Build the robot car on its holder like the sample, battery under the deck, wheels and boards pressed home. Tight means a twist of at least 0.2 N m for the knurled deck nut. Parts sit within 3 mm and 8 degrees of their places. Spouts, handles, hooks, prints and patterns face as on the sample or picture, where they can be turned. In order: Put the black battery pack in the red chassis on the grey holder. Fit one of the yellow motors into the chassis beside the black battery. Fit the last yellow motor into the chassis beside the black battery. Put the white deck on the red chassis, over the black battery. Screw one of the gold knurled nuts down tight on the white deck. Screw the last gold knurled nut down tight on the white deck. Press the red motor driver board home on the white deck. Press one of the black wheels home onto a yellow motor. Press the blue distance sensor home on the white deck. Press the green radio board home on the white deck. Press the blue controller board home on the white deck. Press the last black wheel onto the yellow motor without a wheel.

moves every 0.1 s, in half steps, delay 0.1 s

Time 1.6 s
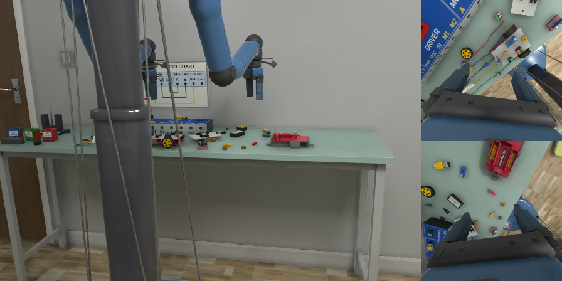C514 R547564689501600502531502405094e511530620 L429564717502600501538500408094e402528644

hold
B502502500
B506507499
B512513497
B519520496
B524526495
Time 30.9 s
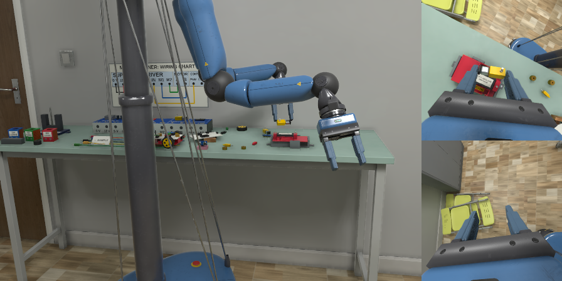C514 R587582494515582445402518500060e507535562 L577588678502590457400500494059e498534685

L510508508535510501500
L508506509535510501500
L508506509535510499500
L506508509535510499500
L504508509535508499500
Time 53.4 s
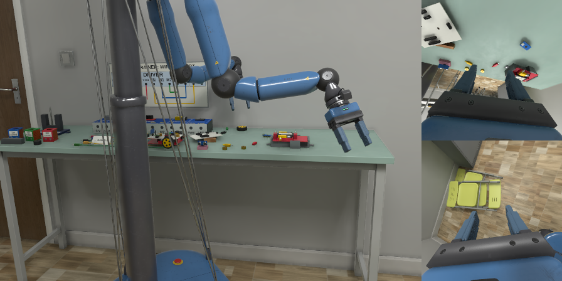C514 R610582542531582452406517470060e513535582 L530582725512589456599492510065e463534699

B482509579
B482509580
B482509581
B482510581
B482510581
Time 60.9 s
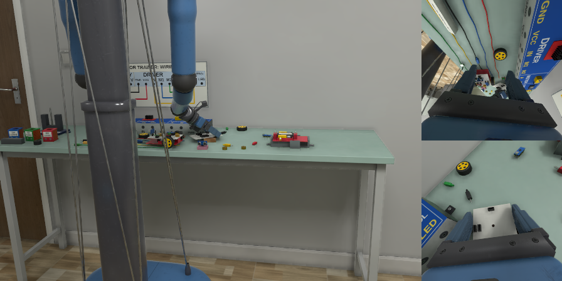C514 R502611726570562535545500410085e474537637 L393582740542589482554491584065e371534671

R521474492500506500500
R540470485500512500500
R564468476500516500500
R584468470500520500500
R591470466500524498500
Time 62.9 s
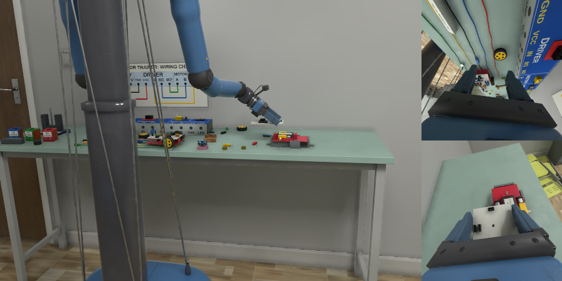C514 R576593699577562484480500402085e490535643 L393582740542589482554492584065e371534671

hold
hold
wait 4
R509500492
R521500483
R538502469
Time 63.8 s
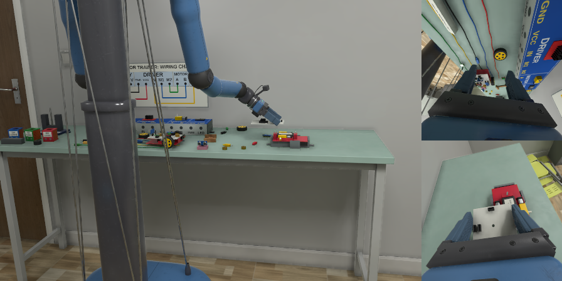C514 R577593698577562484480500402085e490535643 L393582740542589482554492584065e371534671

R554506458
R561510450
R561510450
R554512456
R544514464
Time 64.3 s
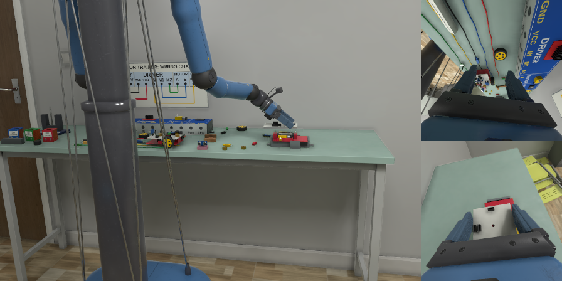C514 R591595687577562484480500402085e494534640 L393582740542589482554491584065e371534671

R528518476
R512518487
R503514497
R500512500
R500514500
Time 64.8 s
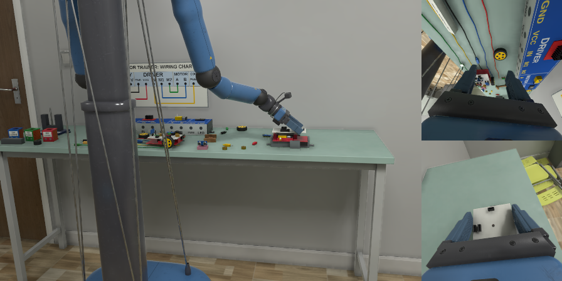C514 R598600681577562484480500402085e498534641 L393582740542589482554491584065e371534671

R500514498
R500512498
R500510500
R498506500
hold
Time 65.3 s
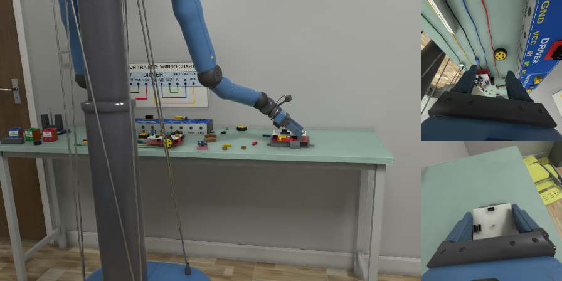C514 R598603681577562484480500402085e499533642 L393582740542589482554491584065e371534671

hold
R500504500498500500510
R500502500498500500505
R500502500500500500500
hold
hold
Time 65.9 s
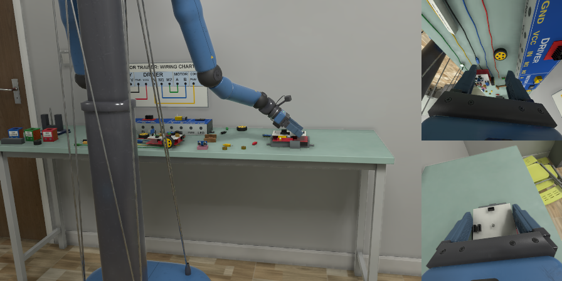C514 R598603681577562484480500402094e499533642 L393582740542589482554491584065e371534671

hold
hold
hold
R494486501
R486474503
R478470505500498502500
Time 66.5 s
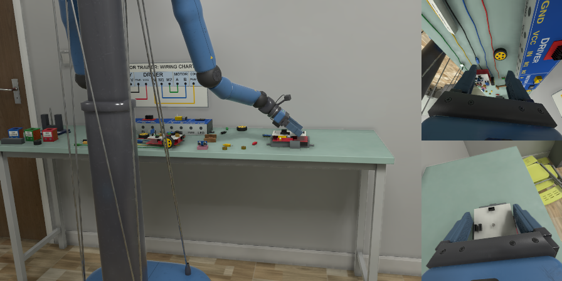C514 R597601682577562484480500402090e498533641 L393582740542589482554492584065e371534671

R471472508502496508460
R455478512502490518460
R444488514503486526460
R432498515502484530500
R423502512503482532460
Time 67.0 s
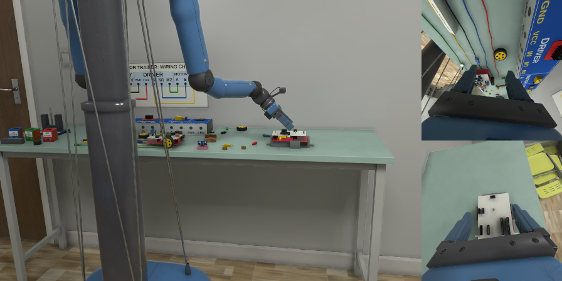C514 R585596684568573492488500401081e491536635 L393582740542589482554492584065e371534671

R417504505501482535465
R412506500499482535500
R405508496499482535500
R399510489497482535500
R392512484497482533500
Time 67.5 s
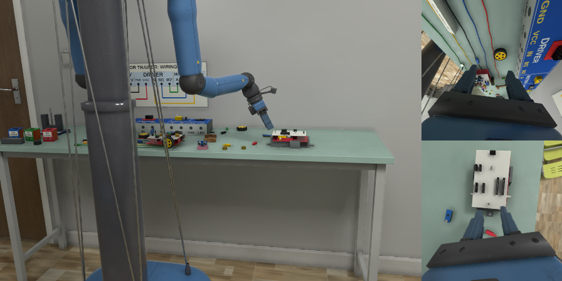C514 R558598685539592502508499400038e480538626 L393582740542589482554492584065e371534671

R388514481495484534500
R386518475493484534500
R387522471493484532500
R391526468492484530500
R397528469493486526500
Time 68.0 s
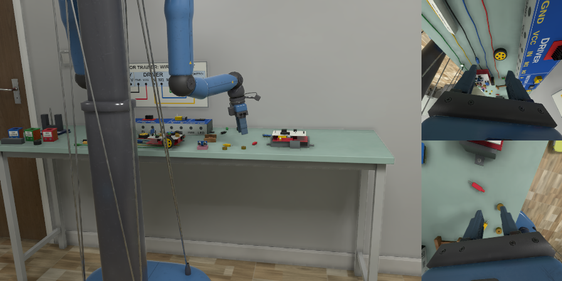C514 R527603678510599501524498403038e472538616 L393582740542589482554492584065e371534671

R415530473494490520500
R436532479495492515500
R463528488496496511500
R484522493
R495514497
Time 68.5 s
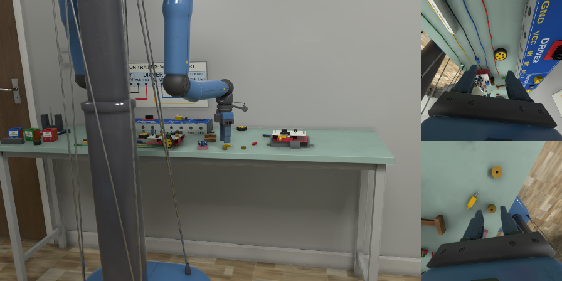C514 R513609674498600497530498405038e469537611 L392582740542589482554491584065e371534671

hold
hold
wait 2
R500502500502498500500
R500508502505498497500
R500518500
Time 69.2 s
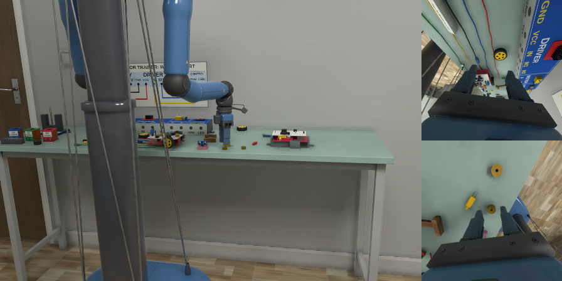C514 R512611674498600498531498405038e469537610 L393582740542589482554491584065e371534671

R500524500
R500522500
R500518500
hold
hold
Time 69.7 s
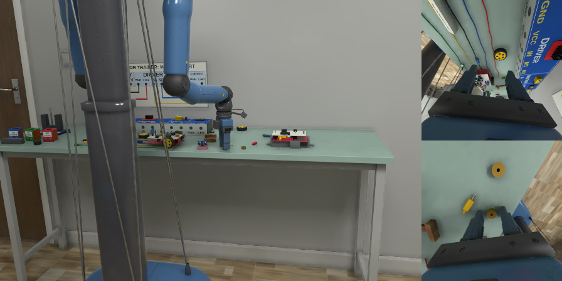C514 R512616674499600500531500405038e469537610 L393582740542589482554491584065e371534671

R500500500502500500474
hold
hold
R500500500
hold
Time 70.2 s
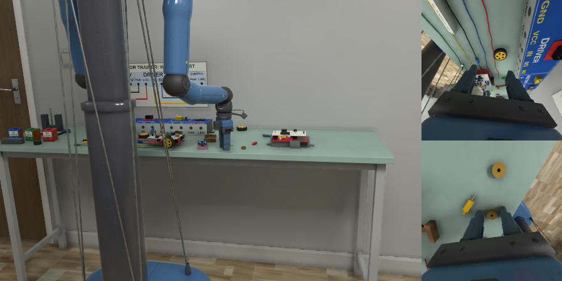C514 R512617674499600500531500405038e469537610 L393582740542589482554491584065e371534671

hold
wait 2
R500500498500500500493
R500500498500500500504
R500500500
hold
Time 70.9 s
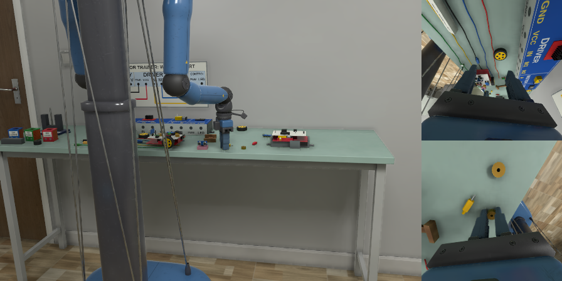C514 R512617674500600500531500405018e469537610 L393582740542589482554491584065e371534671

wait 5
R500490500
R504478501
R522468506
R543464511
R567460516498498500500
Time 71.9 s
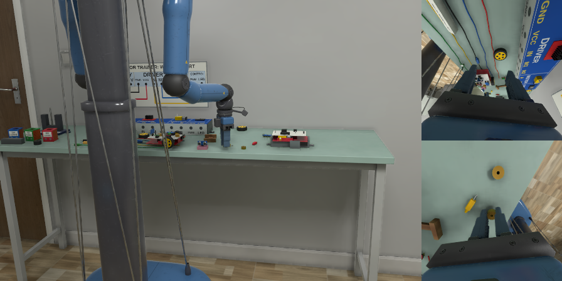C514 R514613674500600501531501405018e469537611 L393582740542589482554491584065e371534671

R587458523
R593462523500498498500
R595466525500496498500
R595468525
R595468525500496500500
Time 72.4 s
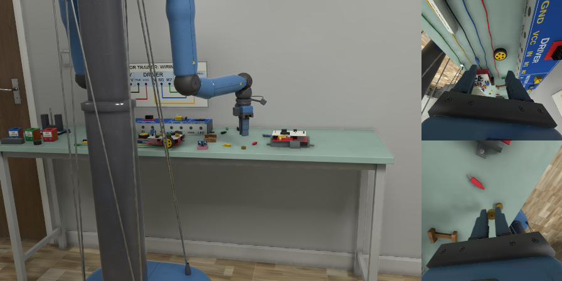C514 R537602680500600500533500406018e480538624 L393582740542589482554491584065e371534671

R593472523
R589478522500498500500
R574486519500498498500
R558494514500498498500
R537502509
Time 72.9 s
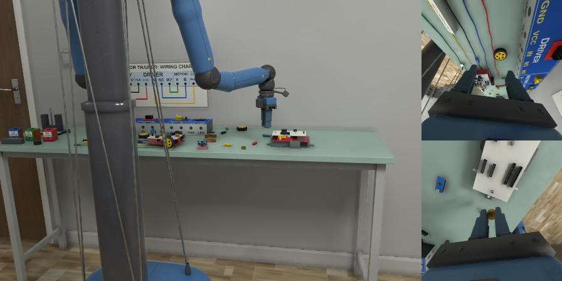C514 R561596686499600500535500406018e498534638 L393582740542589482554491584065e371534671

R520506506
R507504503
hold
hold
R500500500
hold
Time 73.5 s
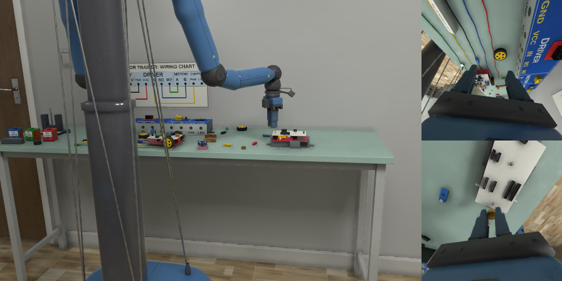C514 R567597688500600500536500407018e502532640 L393582740542589482554491584065e371534671

hold
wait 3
R510504498
R518508496
R516510499
R510514500
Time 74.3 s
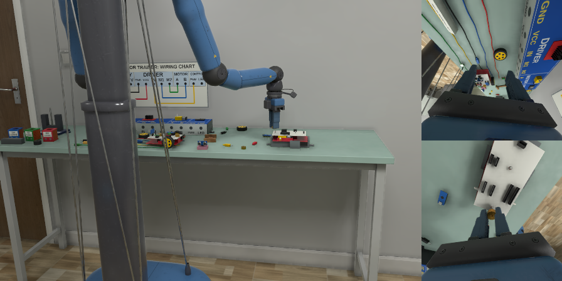C514 R569598687500600500536500407018e504532641 L393582740542589482554491584065e371534671

R504516499
R500514500
R498512500
R500512500502508500500
R500508500500546500500
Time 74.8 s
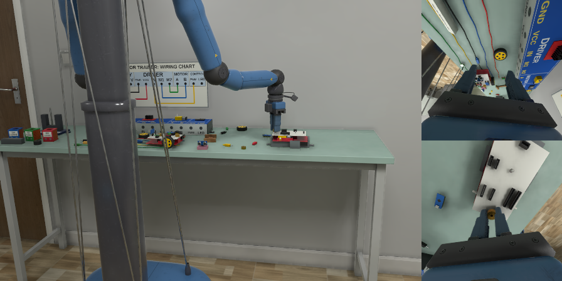C514 R570602687500600500535500406018e505531642 L392582740542589482554491584065e371534671

R500502498500586500500
R500502498500606500500
R500502500500612500500
R500502500500612500500
R500502500500610500500
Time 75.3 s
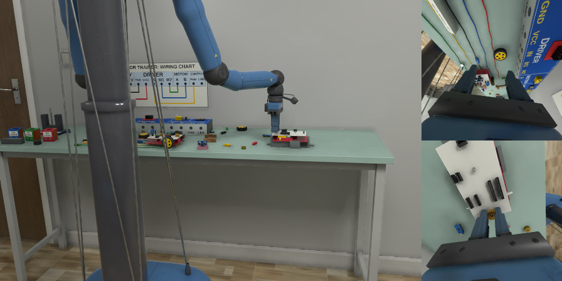C514 R570602687500600500453500412018e505531642 L392582740542589482554491584065e371534671

R500502500500610500500
R500502500500610500500
R500502500500610500500
R500502500500610500500
R500502500500610500500
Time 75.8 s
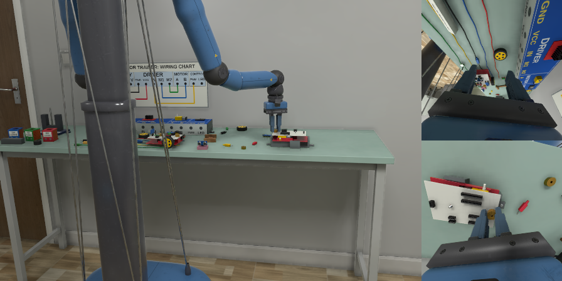C514 R570602687500600500400500496018e505531642 L392582740542589482554491584065e371534671

R500502500500610500500
R500502500500612500500
R500502500502610500500
R502502500502610500500
R502502500500610500500
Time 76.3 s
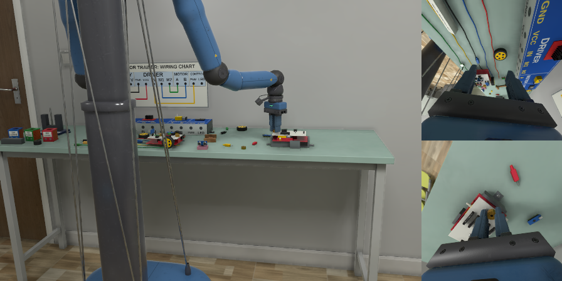C514 R570602687500600500455500589018e505531642 L392582740542589482554491584065e371534671

R500502500500610502500
R500502500500610500500
R500502500500610500500
R502502500500610500500
R502502498500610500500
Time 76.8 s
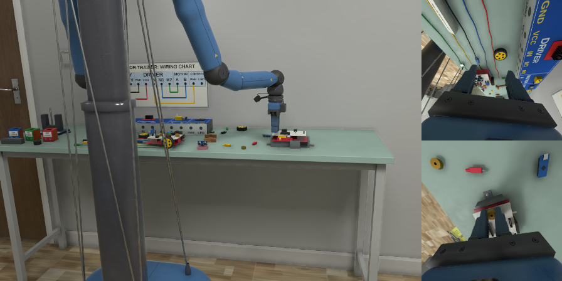C514 R570602687500600500545500589018e505531642 L393582740542589482554491584065e371534671

R502502498500610500500
R500502500500610500500
R500502500500610500500
R500502498500610500500
R500502498500610500500
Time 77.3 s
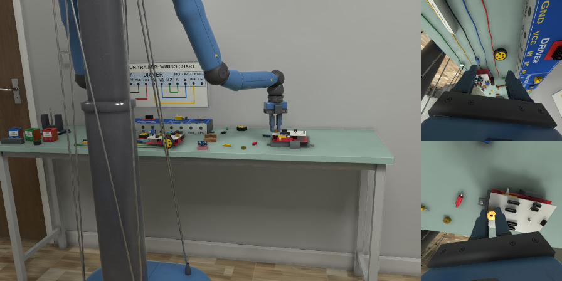C514 R570602687500600500600500506018e505531642 L393582740542589482554491584065e371534671

R500502498500610500500
R500502500500602500500
R500502500500564500500
R500502500500524500500
hold
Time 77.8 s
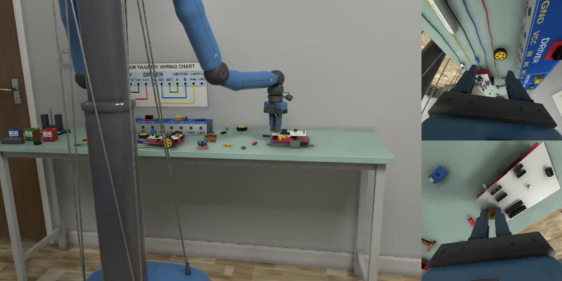C514 R570602687500600500573500432018e505531642 L393582740542589482554491584065e371534671

hold
R500502498500502500510
R500502498500496500505
R500502500500456500500
R500500500500412500500
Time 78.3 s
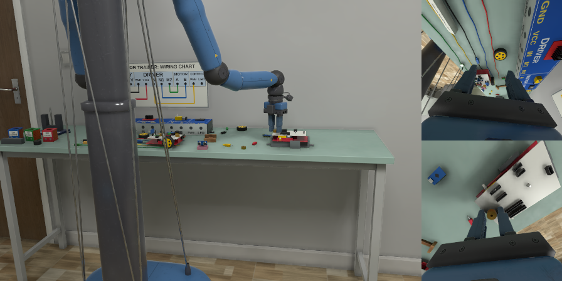C514 R570603687500600500576500435028e505531642 L393582740542589482554492584065e371534671

R500498500500392500500
R500498500500390500500
R500500500500390500500
R500500500500390500500
R500500500500390500500
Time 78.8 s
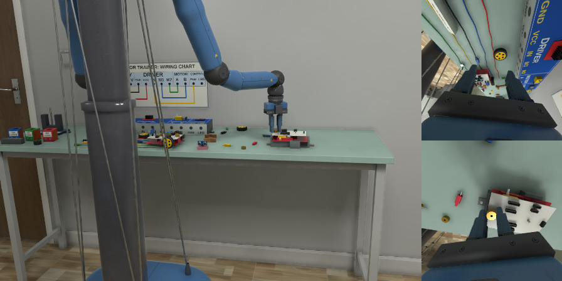C514 R570603687500600500596500529023e505531642 L393582740542589482554491584065e371534671

R500498500500390500500
R500498500500390500500
R500500498500390502500
R500500498500390502500
R500500500500390500500
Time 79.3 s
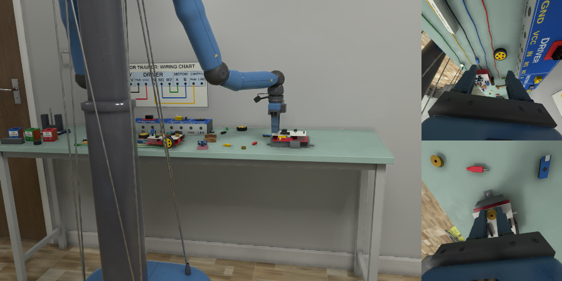C514 R570603687500600500523500597023e505531642 L393582740542589482554491584065e371534671

R500500500500390500500
R500500500500390500500
R500498500500390500500
R500498500500390500500
R500500500500390500500
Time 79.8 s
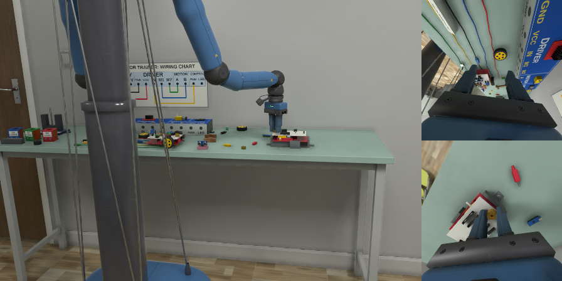C514 R570602687500600500427500569023e505531642 L393582740542589482554491584065e371534671

R500500500500390500500
R500500500500390500500
R500498500500390500500
R500498500500390500500
R500500500500390500500
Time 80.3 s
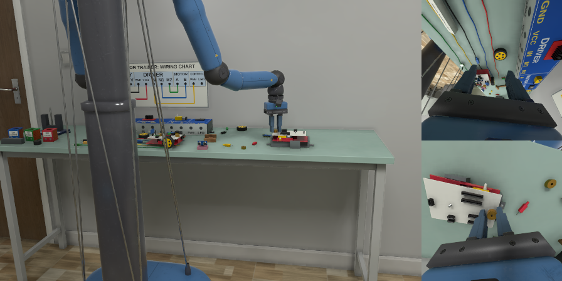C514 R570602687500600500404500472023e505531642 L393582740542589482554491584065e371534671

R500500498500390500500
R500500498502390500500
R500500500500390500500
R498500500500390500500
R498498500500390500500
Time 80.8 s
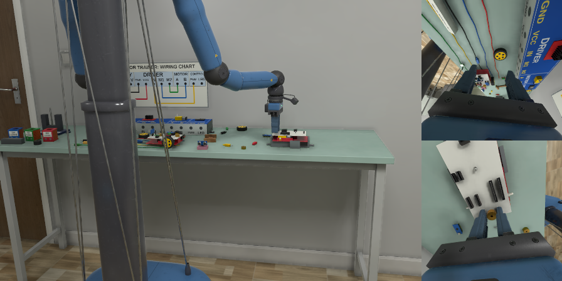C514 R570603687500600500486500401023e505531642 L393582740542589482554491584065e371534671

R500500500500398500489
R500500500500434500500
R500500500500480500500
R500500498500538500500
R500498498500586500500
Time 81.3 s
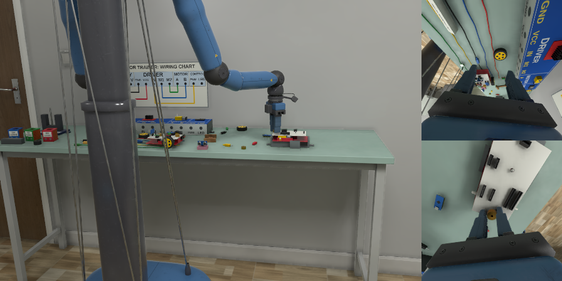C514 R570603687500600500531500405021e505531642 L393582740542589482554491584065e371534671

R500498500500608500500
R500498500500610500500
R500498500500610500493
R500498500500610500500
R500498500500610500500
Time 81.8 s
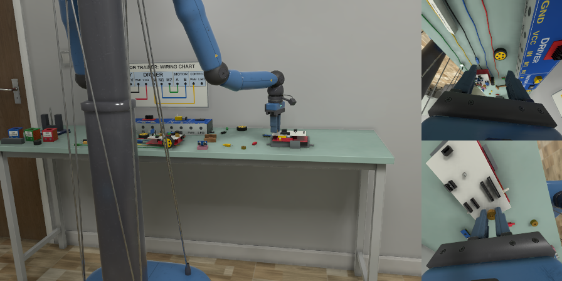C514 R570603687500600500436500423019e505531642 L393582740542589482554492584065e371534671

R500498500500610500500
R500498500500610500500
R500498500500610500500
R500498500500612500500
R500498498500610500500
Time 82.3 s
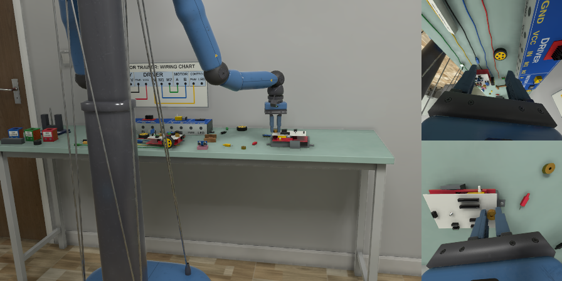C514 R570603687500600500401500516019e505531642 L393582740542589482554492584065e371534671

R500498498500610500500
R500498500500610500500
R500498500500610500500
R500498500500610500500
R500498500500610500500
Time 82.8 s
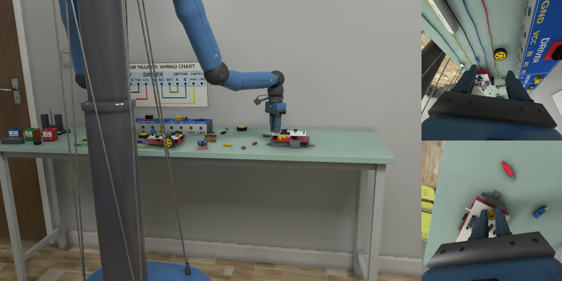C514 R570603687500600500464500593019e505531642 L393582740542589482554492584065e371534671

R500498500500612500500
R500498500500610500500
R500498498500610500500
R500498498500610500500
R500500500500610500500
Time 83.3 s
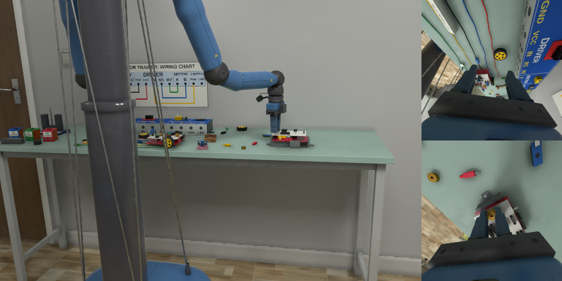C514 R570603687500600500570500571019e505531642 L393582740542589482554492584065e371534671

R500500500500610500500
R500498500500610500500
R500498500500610500500
R500498500500610500500
R500498498500610500500
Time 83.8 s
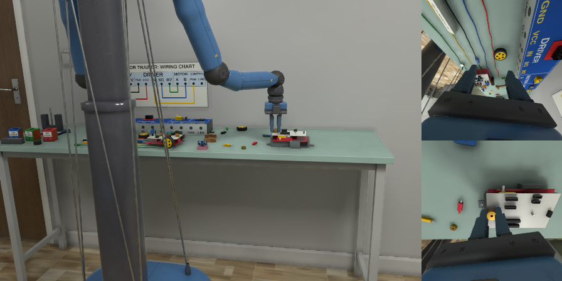C514 R570603687500600500599500485019e505531642 L393582740542589482554492584065e371534671

R500498498500602500500
R500498500500564500500
R500498500500524500500
hold
hold
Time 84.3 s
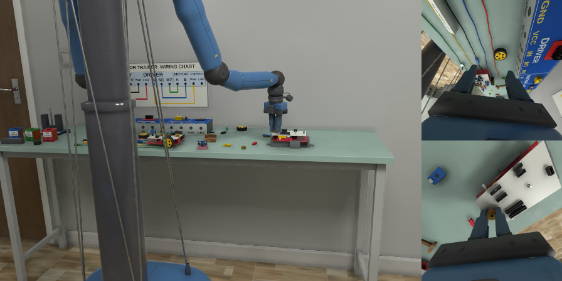C514 R570603687500600500573500432019e505531642 L393582740542589482554492584065e371534671

R500498500500502500510
R500498500500496500504
R500498500500458500500
R500498500500414500500
R500500498500394500500
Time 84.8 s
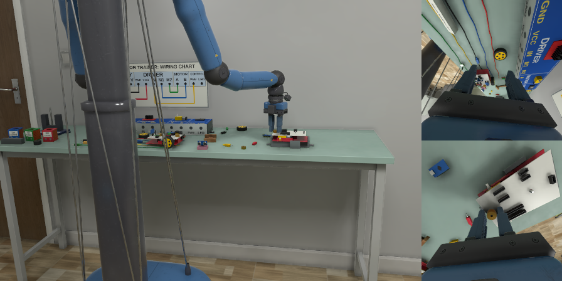C514 R570602687500600500591500458023e505531642 L393582740542589482554491584065e371534671

R500500498500390500500
R500500500500390500500
R500500500500390500500
R500500500500390500500
R500500500500390500500
